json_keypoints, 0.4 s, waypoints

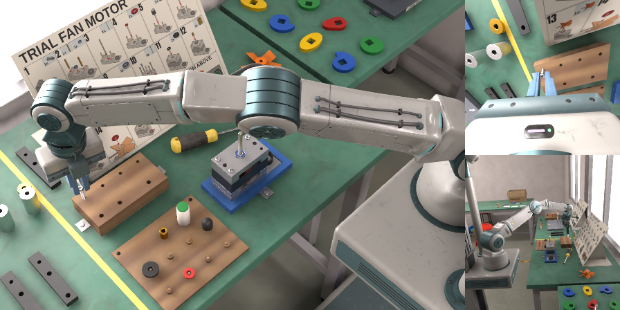R 567 494 79, 0 1 -100, -22 -98 -1, 10. Base. Camera -168 802 1117, 45 -43 -78, -69 -72 0
{"arm": {"points": [567.4, 492.8, 198.8, 570.6, 508.2, 78.9, 564.2, 479.3, 78.7]}, "base": [0.0, 0.0, 0.000]}

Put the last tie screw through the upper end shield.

{"arm": {"points": [561.3, 487.7, 262.5, 563.2, 498.6, 142.6, 559.7, 478.9, 142.4]}, "base": [0.1, 0.0, 0.000]}
